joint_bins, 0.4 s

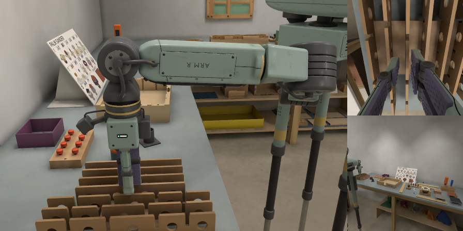R joints -43 112 94 70 67 94 3, 826 67 96, 0 0 -100, -50 -86 0, 18. Torso joints 598. Base. Camera 1038 568 455, -50 -78 -38, -84 54 -1

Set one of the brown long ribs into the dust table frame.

127 123 132 136 132 120 122 39 128 128 128 128
